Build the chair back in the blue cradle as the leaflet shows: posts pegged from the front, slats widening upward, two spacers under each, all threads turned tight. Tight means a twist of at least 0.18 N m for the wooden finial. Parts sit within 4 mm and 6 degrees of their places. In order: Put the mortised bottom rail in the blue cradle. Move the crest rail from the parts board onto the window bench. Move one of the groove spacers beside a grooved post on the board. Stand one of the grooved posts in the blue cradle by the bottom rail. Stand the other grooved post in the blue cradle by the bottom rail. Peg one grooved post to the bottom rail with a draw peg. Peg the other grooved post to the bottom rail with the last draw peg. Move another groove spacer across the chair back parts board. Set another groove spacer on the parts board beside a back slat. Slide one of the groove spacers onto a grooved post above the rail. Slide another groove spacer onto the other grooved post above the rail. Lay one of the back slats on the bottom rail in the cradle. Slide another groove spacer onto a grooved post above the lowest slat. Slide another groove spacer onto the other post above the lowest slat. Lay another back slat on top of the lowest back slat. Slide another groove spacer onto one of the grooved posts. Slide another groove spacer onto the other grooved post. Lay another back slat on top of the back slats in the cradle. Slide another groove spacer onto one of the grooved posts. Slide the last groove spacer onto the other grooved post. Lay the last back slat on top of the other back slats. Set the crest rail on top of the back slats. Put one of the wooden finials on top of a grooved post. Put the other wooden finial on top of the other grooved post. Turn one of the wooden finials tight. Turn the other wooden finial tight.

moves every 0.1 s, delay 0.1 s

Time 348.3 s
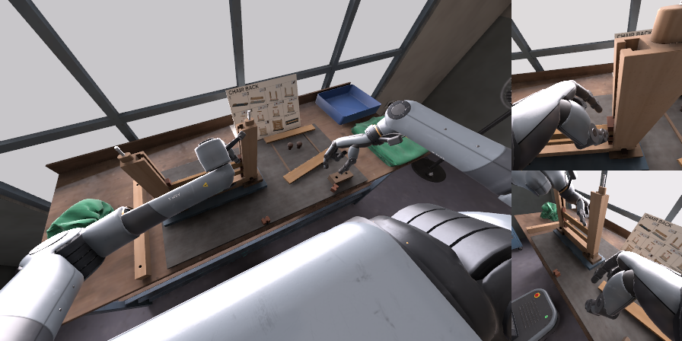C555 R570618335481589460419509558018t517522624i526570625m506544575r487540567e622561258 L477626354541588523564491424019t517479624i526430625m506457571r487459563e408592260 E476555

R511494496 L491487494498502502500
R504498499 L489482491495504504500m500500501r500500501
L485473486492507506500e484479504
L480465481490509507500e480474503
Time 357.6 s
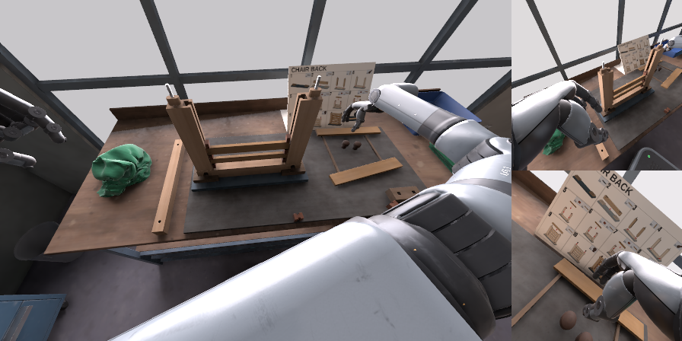C555 R607630405494600497483502598052t517513624i527581625m506581625r487540567e611563294 L417547292545588488492490401018t517478624i526429625m506456575r487460567e376569214 E476555

R510522527504508495500
R507516519503506496500
R503508510
hold
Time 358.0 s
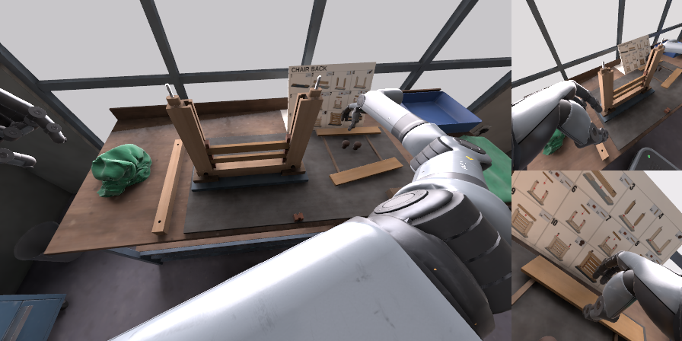C555 R611638416499600502493498600052t517513624i527581625m506581625r487540567e601572304 L417547292545588488491490401018t517478624i526429625m506456575r487460567e376569214 E476555

hold
R500501499
hold
hold
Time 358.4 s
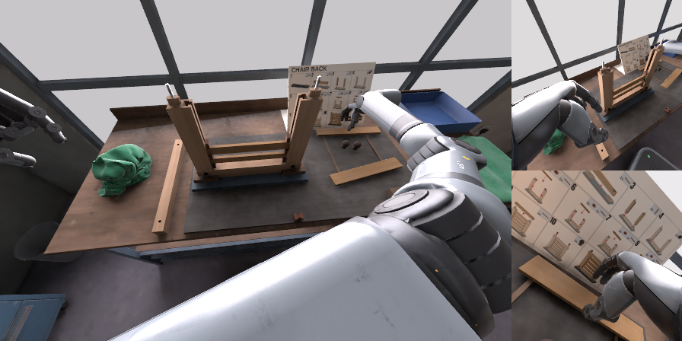C555 R611638416500600502494498600052t517513624i527581625m506581625r487540567e600572305 L417547292546588488491490401018t517478624i526429625m506456575r487460567e376569214 E476555

hold
R500501500
hold
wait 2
R499504500
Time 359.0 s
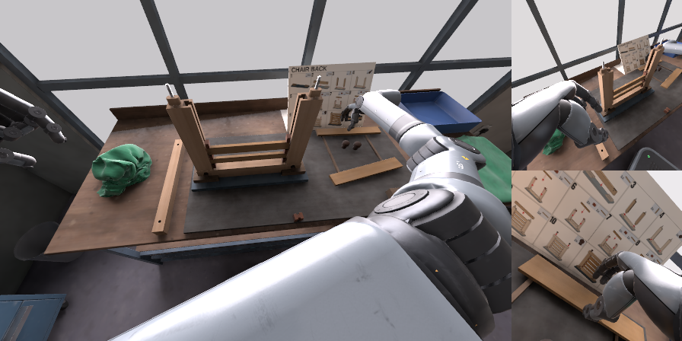C555 R611638416500600502493498600052t517513624i527581625m506581625r487540567e600573305 L417547292546588487491490401018t517478624i526429625m506456575r487460567e376569214 E476555

R499509499
R498514499
R499517500
R500516500
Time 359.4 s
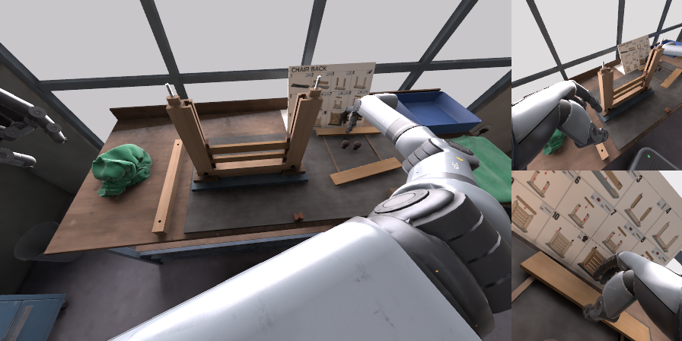C555 R610643416500600502493498600052t517513624i527581625m506581625r487540567e599574305 L417547292546588488491490401018t517478624i526429625m506456575r487460567e376569214 E476555

R499514500
R500511500
R500508500
hold
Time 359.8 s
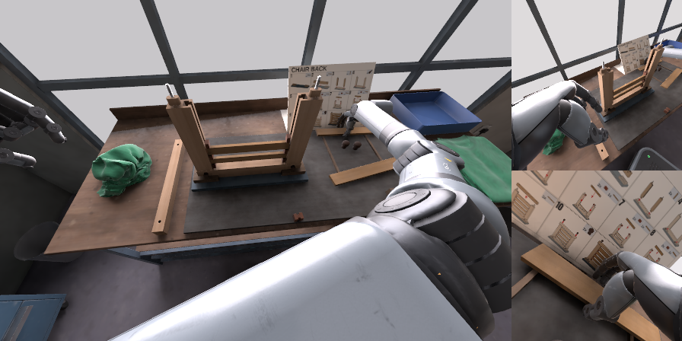C555 R611649416500600502494498600052t517513624i527581625m506581625r487540567e596577307 L417547292546588488491490401018t517478624i526429625m506456575r487460567e376569214 E476555

hold
R500500500
hold
Rt500503500i500497500m500497500
Rt500505500i500495500m500495500
Ri500495500m500495500
Rt500504500i499494500m500495500
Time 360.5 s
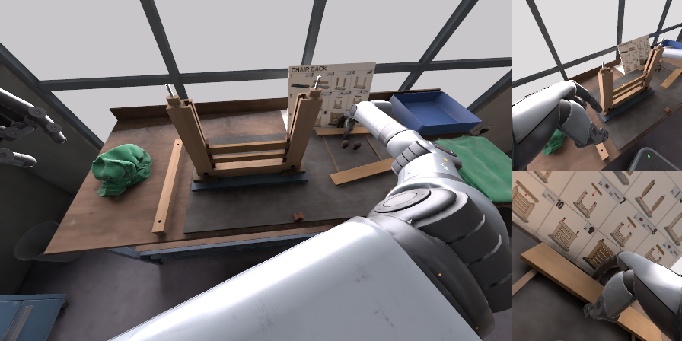C555 R611649416500600502494498600047t517515624i526579625m506578625r487540567e596578307 L417547292546588487491490401018t517478624i526429625m506456575r487460567e376569214 E476555

Rt500499500i499494500m500495500
Ri499494500m500499500
Rt501508499i500497499m500498499r500500499
Rt502518497i500495498m500495498r500500497
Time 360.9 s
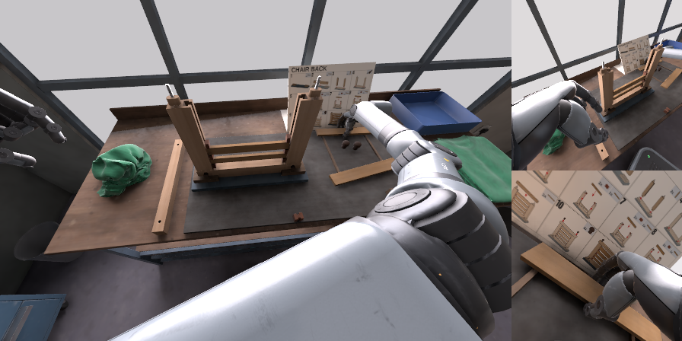C555 R610649416500600502494498600042t516515624i526573625m506574625r487540567e596578307 L417547292546588487491490401018t517478624i526429625m506456575r487460567e376569214 E476555

Rt502525495i499492498m500491497
Rt502521495i499490498r500500497
Rt501521496i499488498m500489497r500500497
Rr500500497
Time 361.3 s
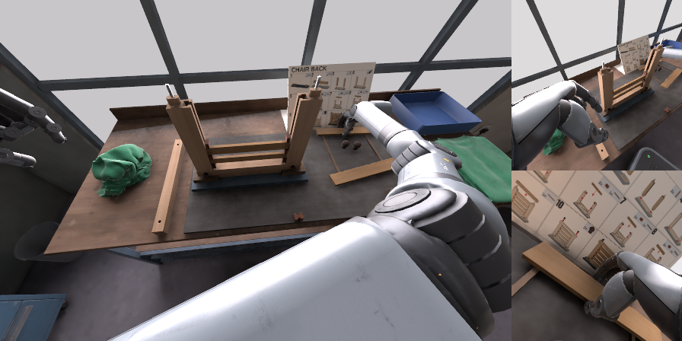C555 R611649416500600502494498600038t517519623i526574625m506574624r487540564e595578307 L417547292546588487491490401018t517478624i526429625m506456575r487460567e376569214 E476555

Rr500500497
hold
Rt502522495r500500497
R500499500
hold
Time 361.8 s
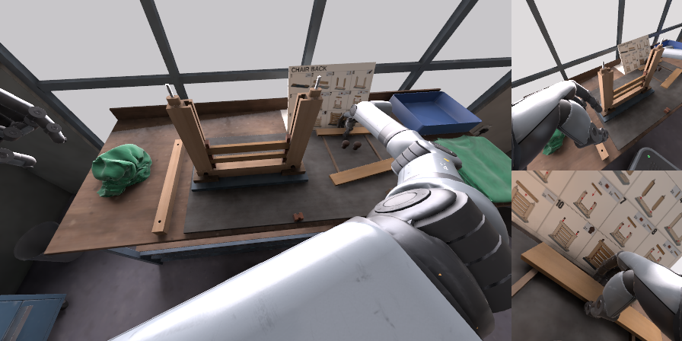C555 R611649416500600502494498600038t516518623i526573625m506573624r487540560e595578307 L417547292546588487491490401018t517478624i526429625m506456575r487460567e376569214 E476555

Rr500501498
hold
hold
Rr500502499
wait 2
R500493500
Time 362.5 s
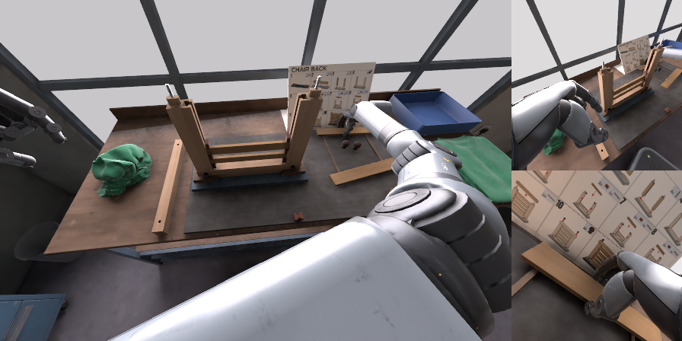C555 R610649416500600502494498600038t516518623i526573625m506573624r486543556e595578307 L417547292546588487491490401018t517478624i526429625m506456575r487460567e376569214 E476555

R500486500
R500478499
R500474499
R500476500
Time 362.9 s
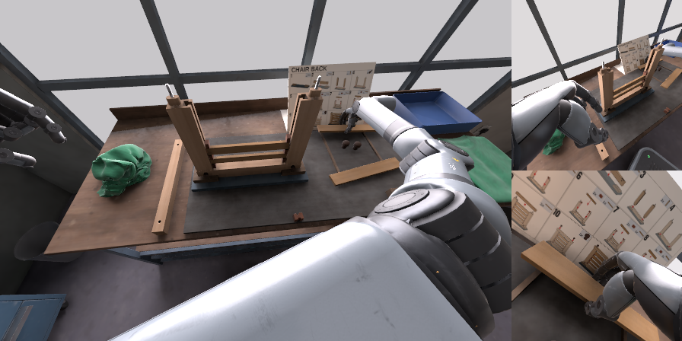C555 R610643416500600503494497600038t516518623i526573625m506573624r486543556e598575305 L417547292546588487491490401018t517478624i526429625m506456575r487460567e376569214 E476555

R500483500
R500491500
R500497500
hold
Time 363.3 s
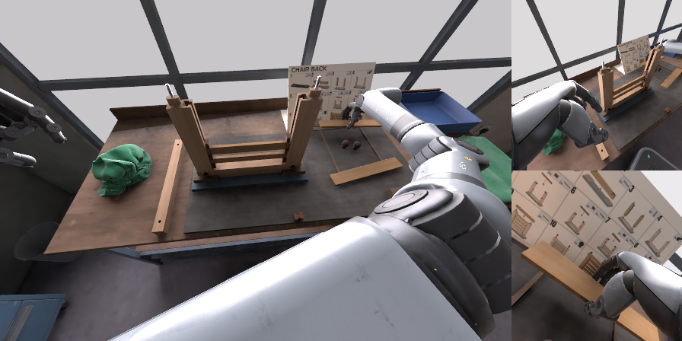C555 R610637416500600502493498600038t516518623i526573625m506573624r486543556e601572304 L417547292546588487491490401018t517478624i526429625m506456575r487460567e376569214 E476555

hold
R500498500
R500495500e501493500 L500496500e500496500
R500488500e501486500 L500489500e500489500
R500481500e501481500 L500481499e500482500
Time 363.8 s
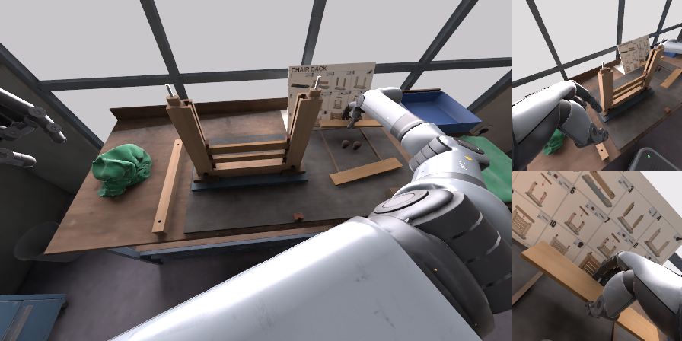C555 R611636416500600502493498600038t516518623i526573625m506573624r486543556e601572304 L417547293546588487491490401018t517478624i526429625m506456575r487460567e376568214 E476555

R499476499e501478499 L500476499e499477501
R500474499e501477499 L500475499e499476501
R500476499e500478500 L499478500e500478500
R500477500e500478500 L499477500e500478500
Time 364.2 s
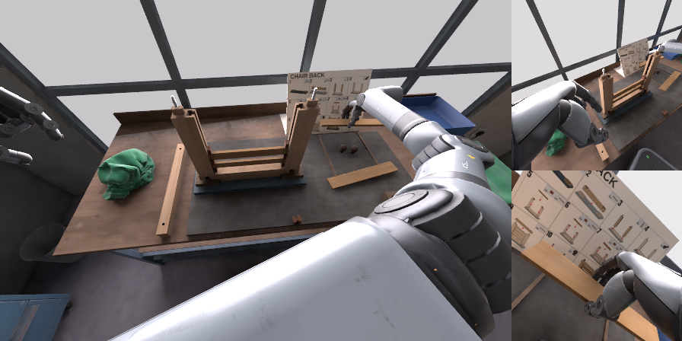C555 R610635416500600502493498600038t516518623i526573625m506573624r486543556e602571304 L417545292545588487491490401018t517478624i526429625m506456575r487460567e376567215 E476555

R500478500e500478500 L500478500e500479500
R500479500e500478500 L500479500e500479500
R500479499e500479500 L500479499e500479500
R500477500e500479500 L500478499e500479500
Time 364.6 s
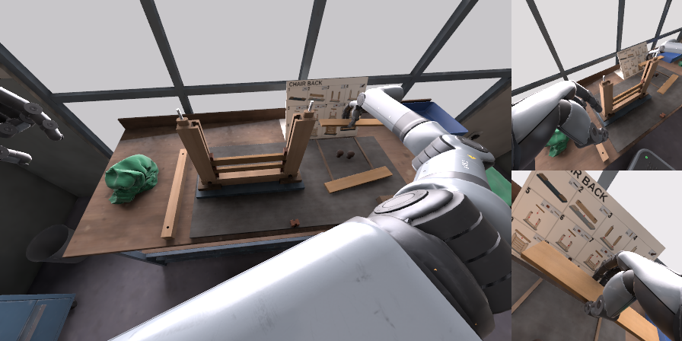C555 R611635416500600502493498600038t516518623i526573625m506573624r486543556e602571304 L417546293546588487491490401018t517478624i526429625m506456575r487460567e376568215 E476555

R500480500e499480501 L500481500e500481499
R500487500e498483501 L500488500e501485497
hold
R499499499
